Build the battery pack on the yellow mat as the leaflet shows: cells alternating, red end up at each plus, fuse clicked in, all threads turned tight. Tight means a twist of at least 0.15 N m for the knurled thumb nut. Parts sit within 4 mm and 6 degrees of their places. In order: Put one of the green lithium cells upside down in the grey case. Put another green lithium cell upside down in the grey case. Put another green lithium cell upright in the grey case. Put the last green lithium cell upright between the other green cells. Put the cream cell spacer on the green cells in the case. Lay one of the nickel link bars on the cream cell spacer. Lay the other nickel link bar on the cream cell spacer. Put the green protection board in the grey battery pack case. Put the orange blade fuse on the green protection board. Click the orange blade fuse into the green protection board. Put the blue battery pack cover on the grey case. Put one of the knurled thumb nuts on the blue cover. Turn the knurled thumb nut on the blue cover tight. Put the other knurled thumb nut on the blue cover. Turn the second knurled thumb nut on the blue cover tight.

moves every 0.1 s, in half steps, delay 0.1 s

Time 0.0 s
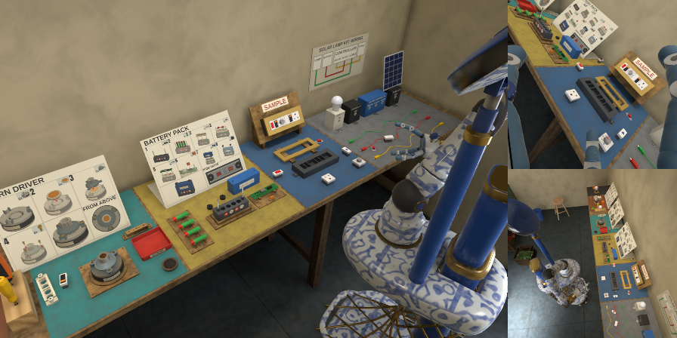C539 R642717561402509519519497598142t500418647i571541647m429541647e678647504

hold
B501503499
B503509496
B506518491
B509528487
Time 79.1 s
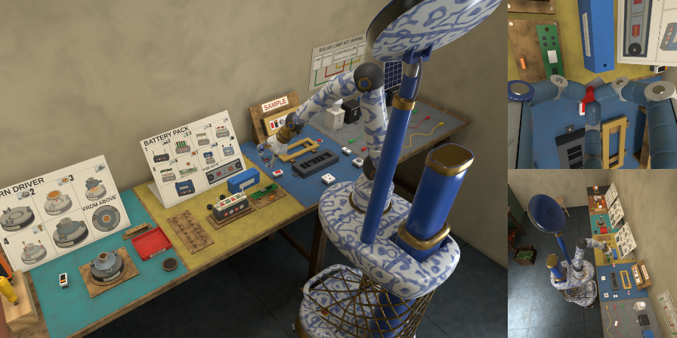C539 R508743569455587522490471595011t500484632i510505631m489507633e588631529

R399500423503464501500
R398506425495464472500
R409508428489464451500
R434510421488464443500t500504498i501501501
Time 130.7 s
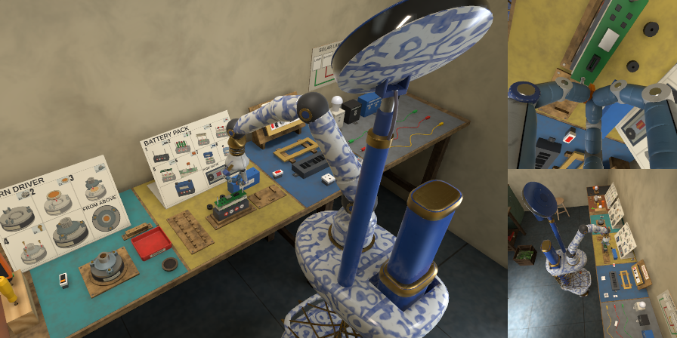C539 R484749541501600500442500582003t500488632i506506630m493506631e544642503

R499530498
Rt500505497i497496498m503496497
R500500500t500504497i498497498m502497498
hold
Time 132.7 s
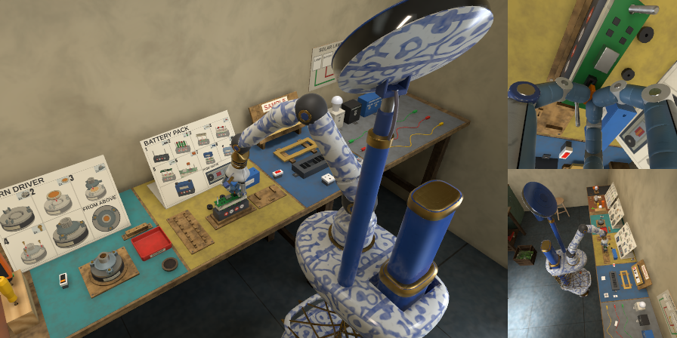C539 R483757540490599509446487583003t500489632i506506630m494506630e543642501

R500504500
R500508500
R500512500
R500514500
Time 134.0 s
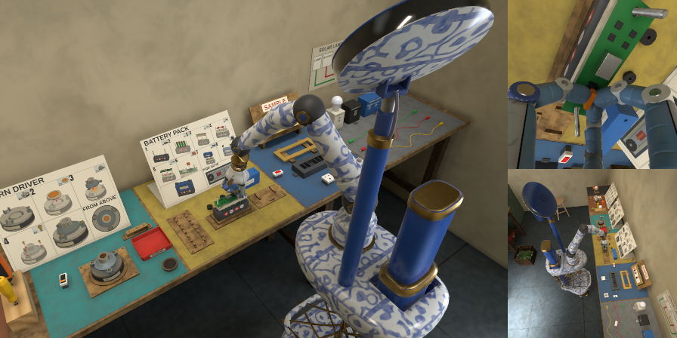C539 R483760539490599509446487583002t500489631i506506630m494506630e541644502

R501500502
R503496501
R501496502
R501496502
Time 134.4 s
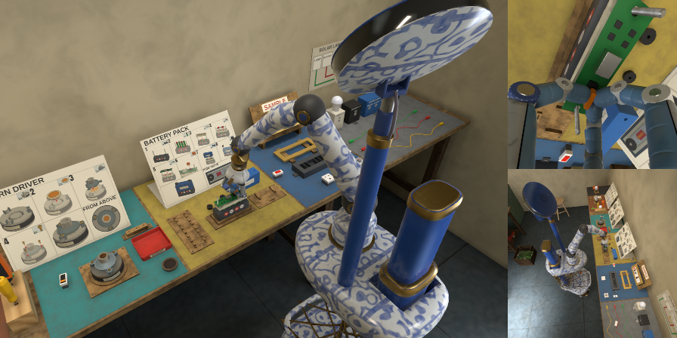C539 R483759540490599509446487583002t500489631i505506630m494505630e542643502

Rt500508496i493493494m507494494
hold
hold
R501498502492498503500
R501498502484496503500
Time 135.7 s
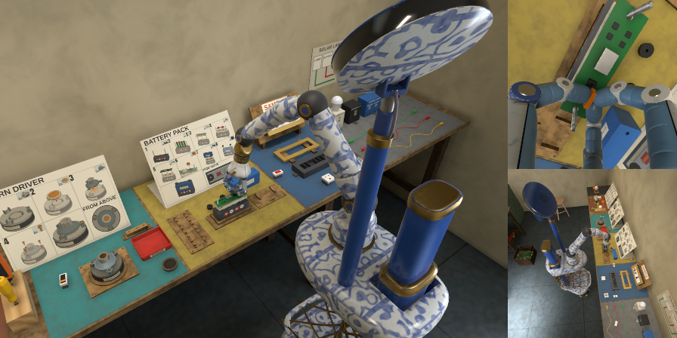C539 R483759540484598485442503582002t500489632i505507630m494506631e545646514

hold
hold
hold
R502500499
R501500497
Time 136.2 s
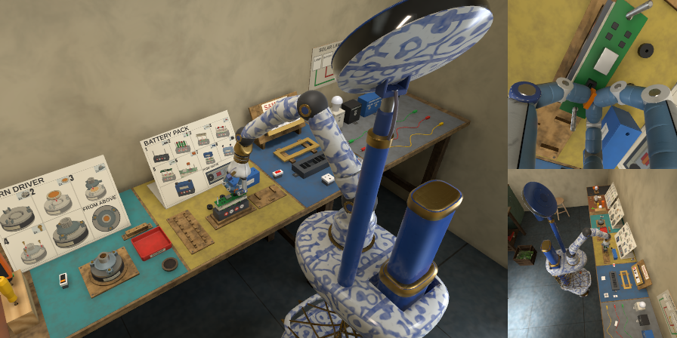C539 R483759540484598485442504582002t500489632i505507630m494506631e546646514

hold
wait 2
R500502500
hold
R500502500
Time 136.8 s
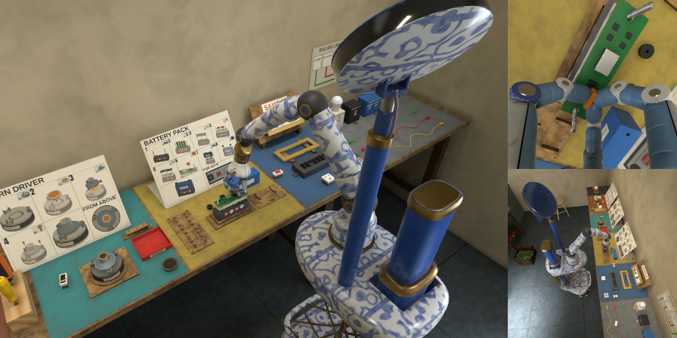C539 R483759540484598485442504582002t500489632i505507630m494506631e545646514

R500504500
R500506500
R500508500t500509495i491492492m509493492
Rt500510494i490491491m511492490
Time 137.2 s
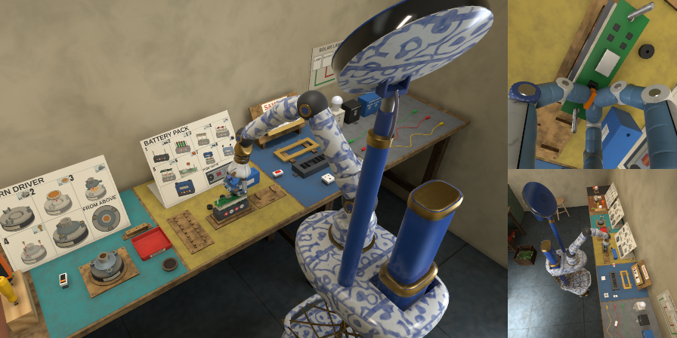C539 R483759539484598485442503581002t500489632i505507630m494506631e545646514

R500510500t500511493i489490490m511491489
hold
hold
R500504500
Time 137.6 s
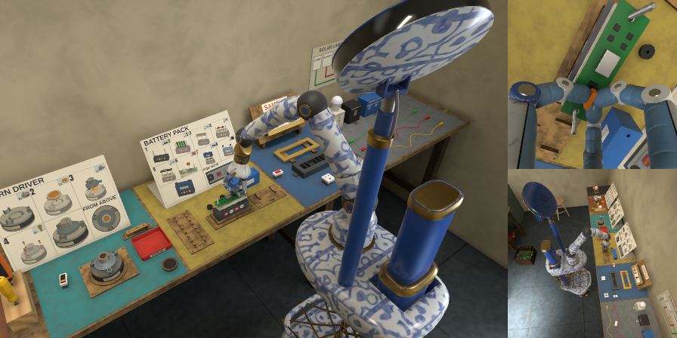C539 R483760539484598485442503581002t500489631i505507630m494505630e545647514

R500502500
R500498500
R500496500
hold
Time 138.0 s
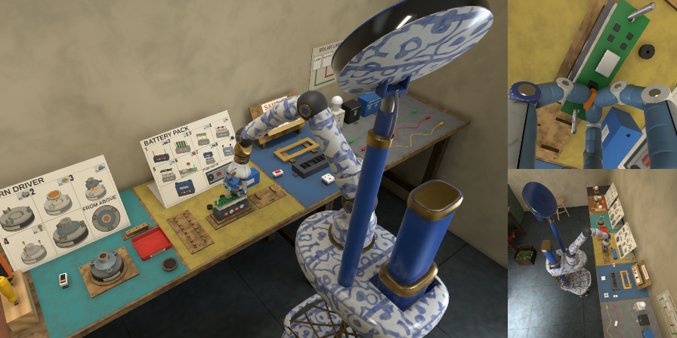C539 R483759539484598485442504581002t500489632i505507630m494505631e546646514

R497500499t500507496i493493494m507494493
R497502499i494493494
R500504500t500508496i493492494m508494493
R500506500t500509495i492492492m509493492
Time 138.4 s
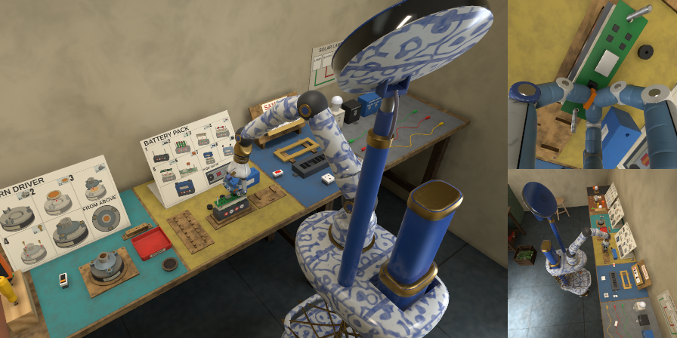C539 R483759539484598485442504581002t500489632i505506630m494505631e545646514

R500508500t500510494i490491491m511492490
R500508500t500511493i489490490
R500510500
hold
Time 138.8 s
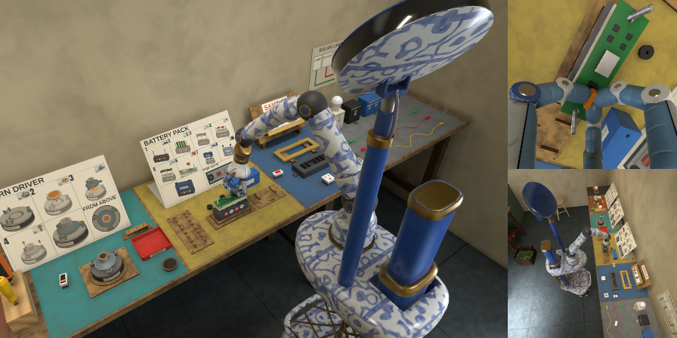C539 R483759539484598485442503581002t500489632i505507630m494505631e545646514

hold
hold
Rt500513492i487489487m514490487
Rt500515490i484488484m516489484
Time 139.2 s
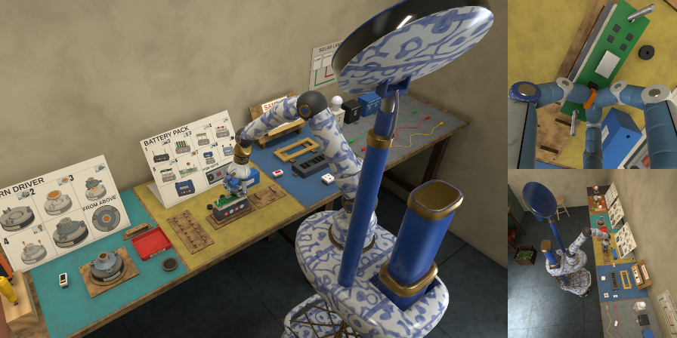C539 R483760539484598485442503581002t500489632i505507630m494505631e545647514

Ri484487483m517489483
hold
R500508500
R500510500
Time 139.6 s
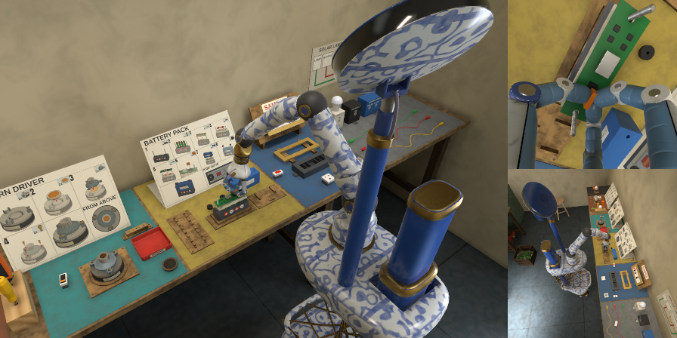C539 R483760539484598485442503581002t500490631i505507630m494505630e545647514

hold
R501512502
hold
hold
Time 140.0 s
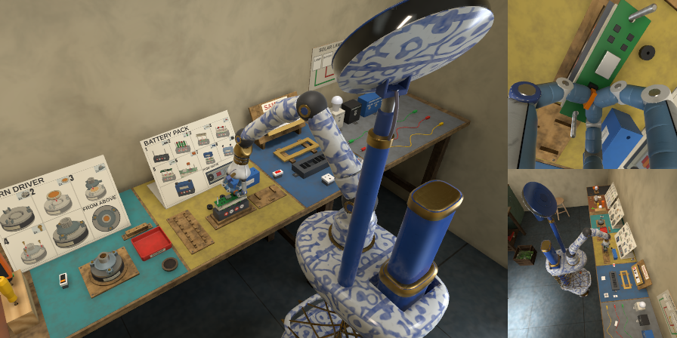C539 R483760539484598485442503581002t500490631i505507630m494505630e545647514

hold
hold
R503512501
R503514501
hold
R503516501t500516489
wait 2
R501512502
R501508502
R501506502
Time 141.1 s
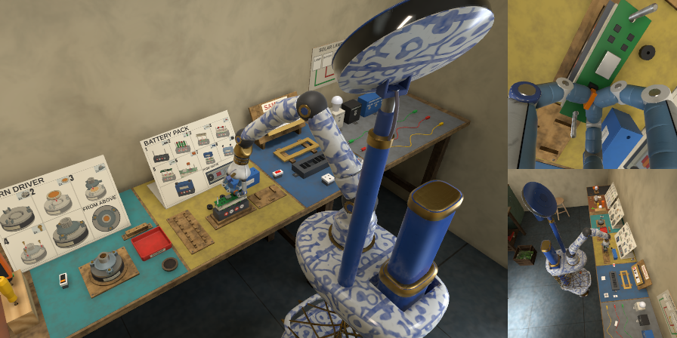C539 R483760539484598485442503581002t500490631i505507630m494505630e545647514

R501502502
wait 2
Rt500508494i491493492m509494492
Rt500499500i499500500m501500500
Ri501500500m499500500
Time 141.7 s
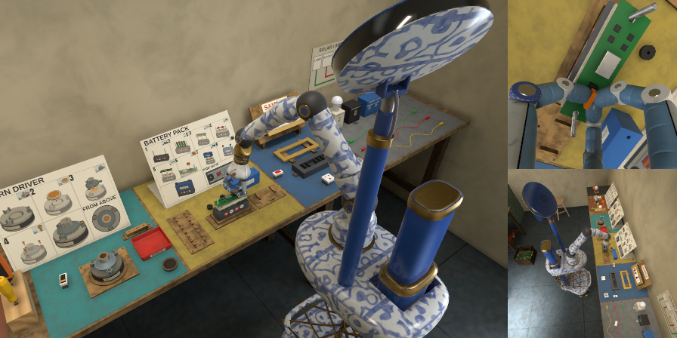C539 R483760539484598485442504581002t500489632i505507630m494505631e545647514

Rt500498500i501501500m499501500
Rt500498500i502501500m498501500
Rt500497500i502502500m497501500
Rt500493501i507503501m492503501
Rt500492502i507502502m490504502
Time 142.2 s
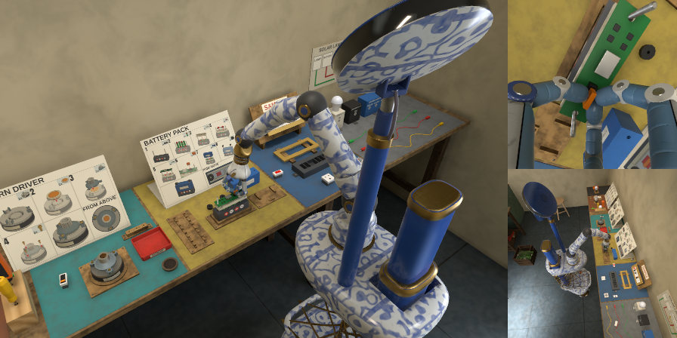C539 R483760539484598485442504581010t500485631i509508631m491507630e545647514

Ri507501501m489504502
Rt500499500i504500501m495501501
Rm499500501
Rt500502500
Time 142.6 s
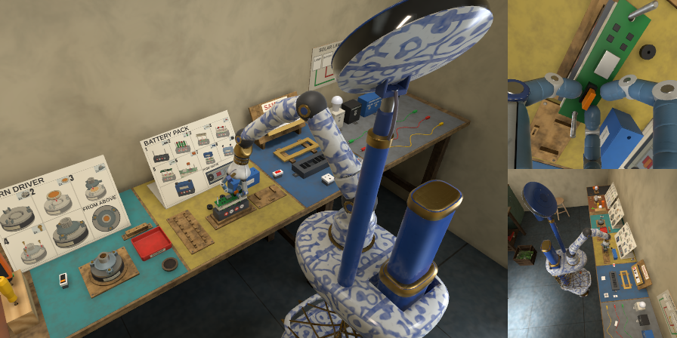C539 R483761539484598485442504582022t500481633i516509632m483510633e545647514

hold
Rm501499500
hold
R499498498504500494500
R501494497512500487500
R499490498519500481500
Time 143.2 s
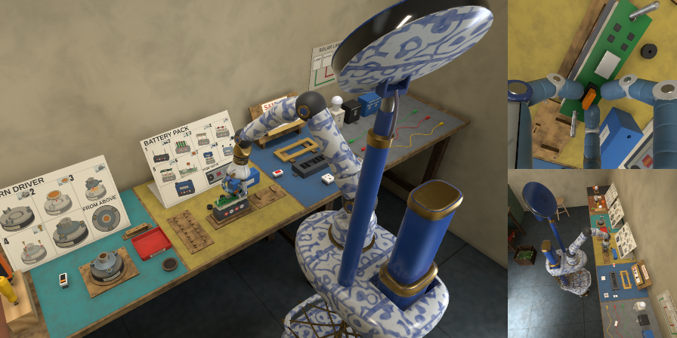C539 R483760539489599489442503582021t500481633i516509632m483509633e543647512

R499490498521500480500
R499494498517500483500
hold
R500498500
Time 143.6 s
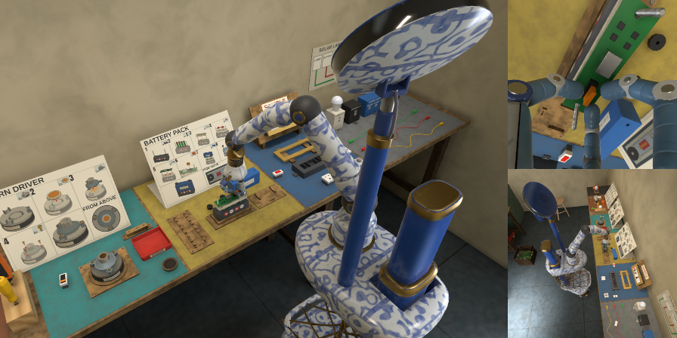C539 R483759539500600500442500582021t500481633i516509632m483509633e539646505

hold
hold
R500500500t500505500i496498501m505498500
hold
Rt500505500i496498500m505497500
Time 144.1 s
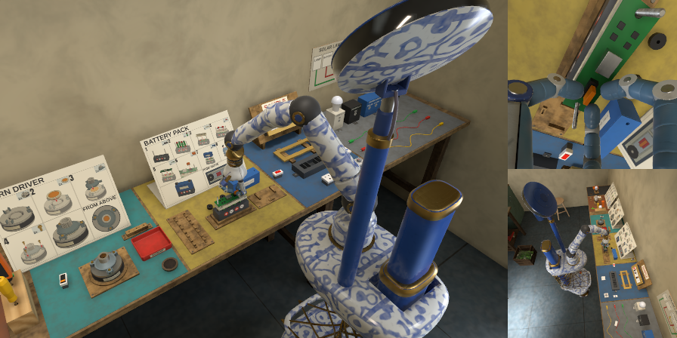C539 R483758540500600500442500582017t500484633i514508633m485508633e539646505

Rt500505500i495497500m505497500
Rt500504500i495497500m505497500
Rt500500499m501499500
Rt500503497i496497496m504497496
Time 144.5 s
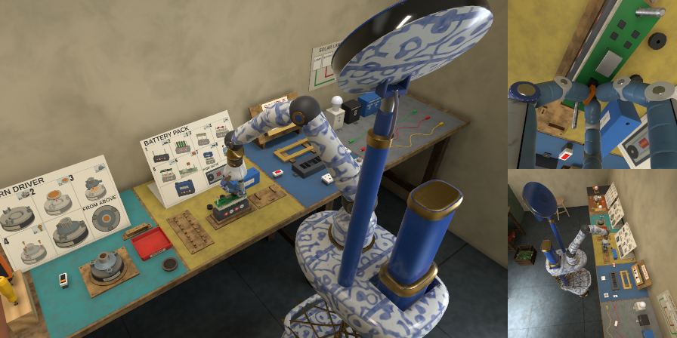C539 R483758540500600500442500582007t500488633i510506634m490506634e539646505

Rt500509493i489493490m511493490
Rt500515490i484490484m517489484
Rt500515489i485489484m516489484
Rt500516489i483489483m517488484
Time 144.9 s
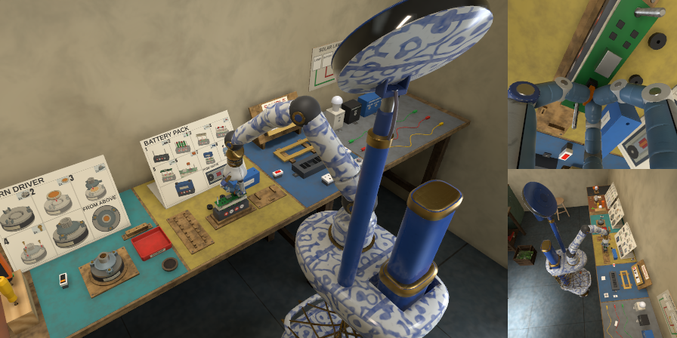C539 R483758540500600500442500582002t500489632i506506631m494506630e539646505

Rt500515489i485489484
hold
Rm516488484
hold
R500500500
R500502500
R500504500
R500506500
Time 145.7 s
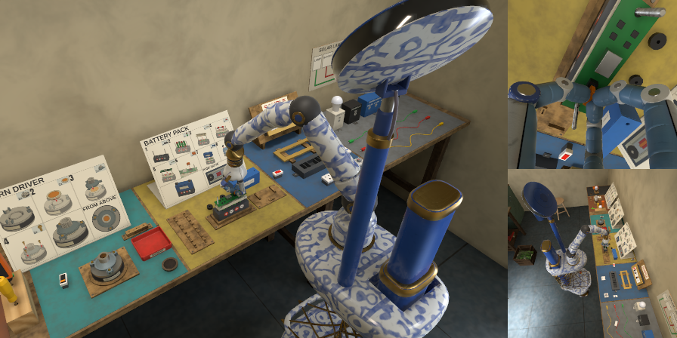C539 R483759540500600500442500582002t500489632i506506631m494506630e539647505

R502506499
R502508499
R500510500t500515490
R500512500
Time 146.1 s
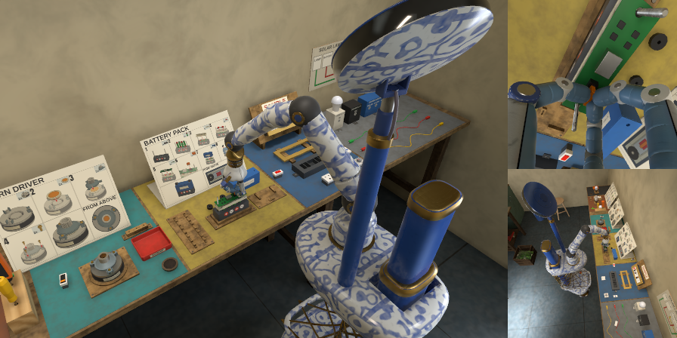C539 R483759539500600500442500582002t500489632i506506631m494506630e539647506

hold
R502512499
hold
hold
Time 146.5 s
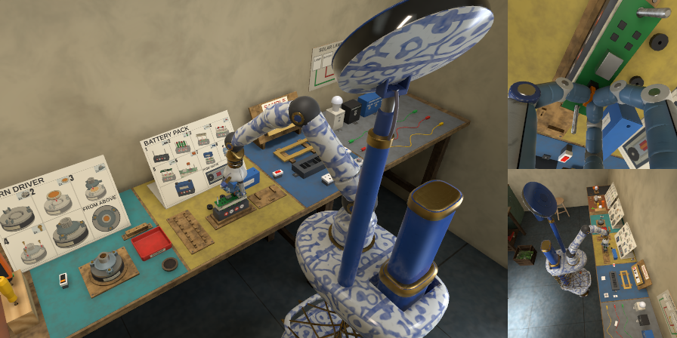C539 R483760539500600500442500582002t500489632i506506631m495506630e538647506

R500510500
hold
hold
R500506500t500513491i486489486m514489486
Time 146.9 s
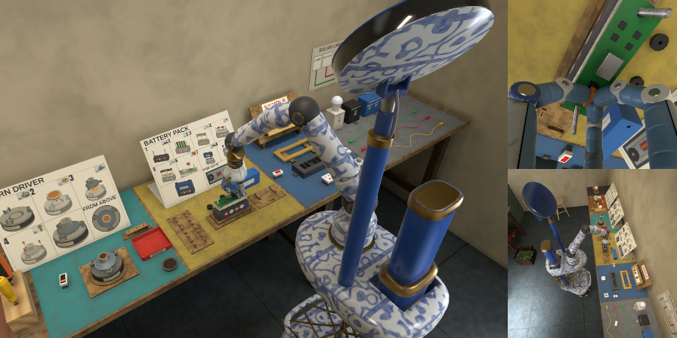C539 R483760539500600500442500582002t500490631i506506630m495506630e538647506

R500504500t500506497i493495495m507495495
R500500500t500499500i499500500m501500500
Ri501501500m499501500
R500498500t500498500i502501500m498501500
R500496500t500498500
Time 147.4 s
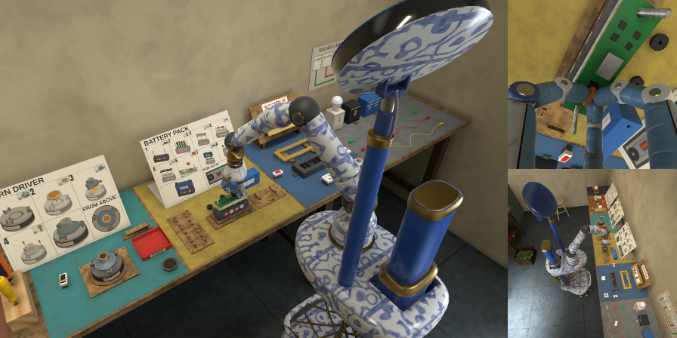C539 R483760539500600500442500582005t500488631i507507631m494507631e538647506

R500494500t500496500i503502500m497502500
Rt500493500i507503500m493503500
R501498502t500495501i507502501m492502501
Ri506501501
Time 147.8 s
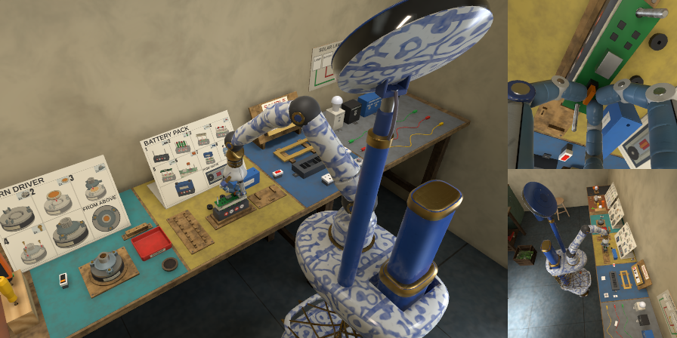C539 R483759539500600500442500582015t500482632i511509631m489509631e539647506

hold
Ri502500501m498500501
R500496500t500498500i503501501m497501501
R500486500t500492500i508504501m492504501
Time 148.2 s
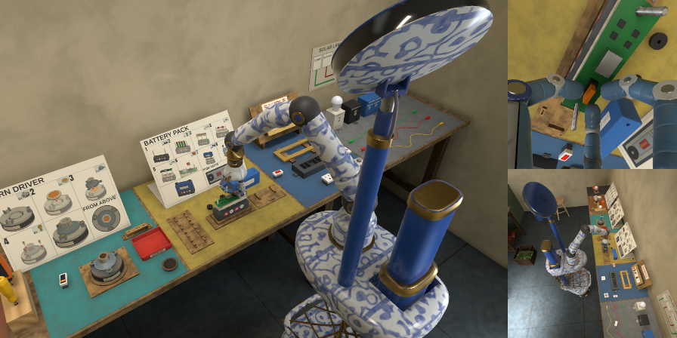C539 R483759540500600500442500582022t500481633i516510632m484510632e539647506

R500470500t500487501i512507501m488507501
R501450502501500502500t500486505i515509507m485508507
R502436512505500509500t500484512i513508511m487507511
R507444544517500524500t500484512i514508511m484509512
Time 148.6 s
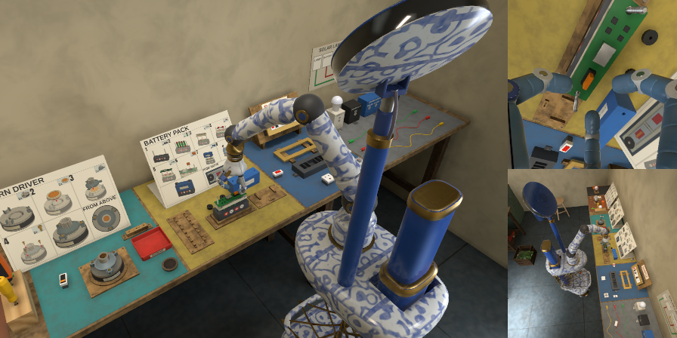C539 R483749541497600502442497582056t500464639i532518639m468518639e544642503

R511462579530498536500t500488508i511506508
R515484603531498534500i507504503
R516502613524498521500
R515520617502498493500
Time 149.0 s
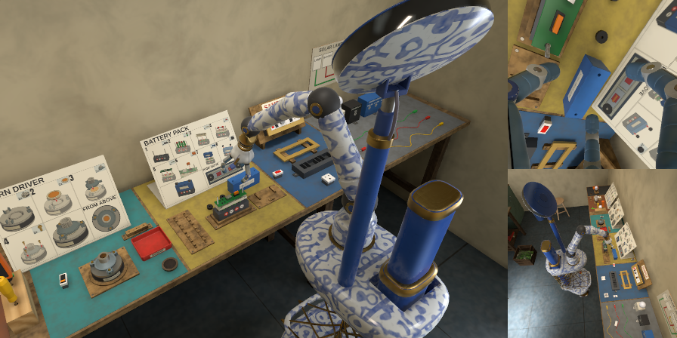C539 R485744558477595519445471578080t500452647i542524647m458524646e552638503

R514532614479496469500t500499500
R511552592470496464500
R510566560475498471500
R505562528486500484500
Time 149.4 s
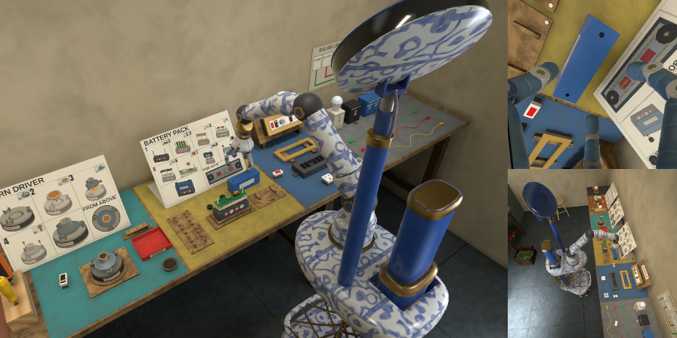C539 R489755580497600502439497579081t500451647i543525646m458524646e541657524

R501548508
R500526500
R500508500
R502500499500500500500
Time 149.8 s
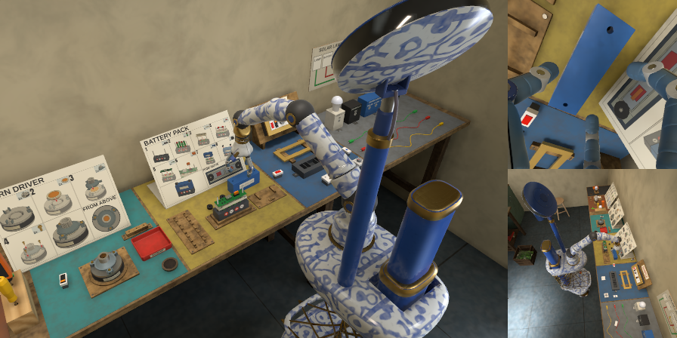C539 R489762581500600500439500579081t500451647i543525646m458524646e538661527

hold
R500500500
R500502500t500503500i498498500m503499500
R500516500i496497500m505498500
R501530497t500510498i487492498m513493498
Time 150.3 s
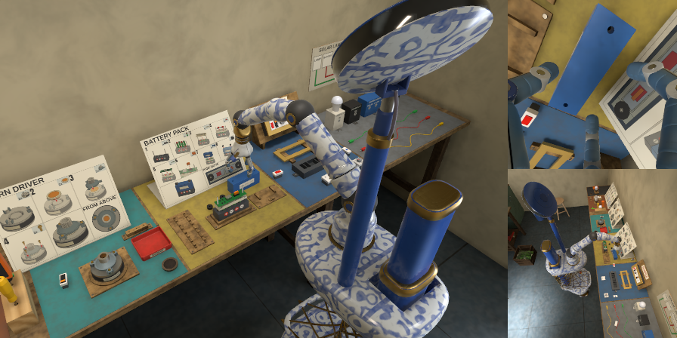C539 R489762581500600500439500579081t500452647i542524646m458524646e538662527

R501540497t500502500i497499500m503498500
R501540497t500498500i502502500m497501500
R501534497i505503501m494503501
R499526498
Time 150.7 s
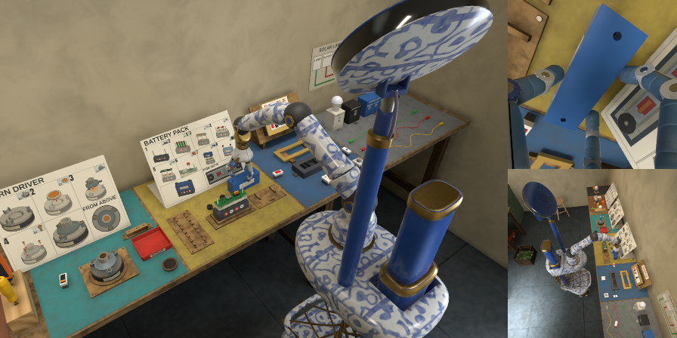C539 R489769581500600500439500579069t500456646i537521646m464521646e537665529

R500514500
hold
hold
hold
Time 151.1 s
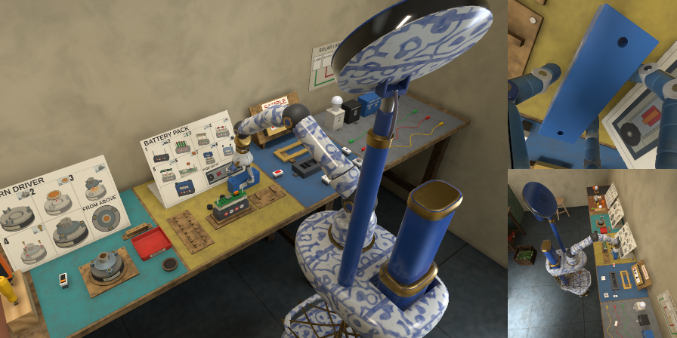C539 R489773580500600500439500579075t500454646i539523646m461523647e536666530

Rt500505497i496498496m504498496
hold
Rt500505496i495497494m505497494
Rt500505494i496497494m505497494
Rt500505494i496497494m504497494
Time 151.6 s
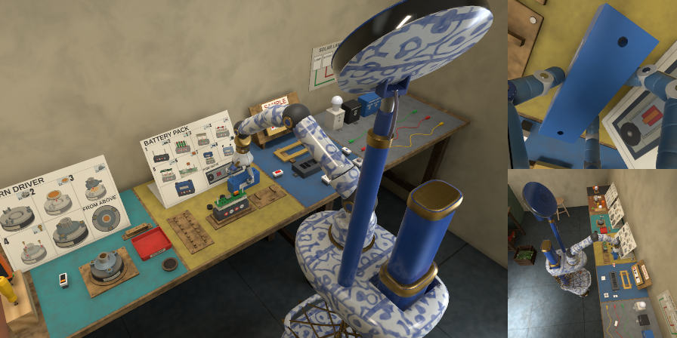C539 R489773580500600500439500579062t500460642i533519640m466520640e536666530

Rt500500501i500500501m504497494
Rm505497494
Rt500501502i499499500m501499500
Rt500508498i493495496m503498501
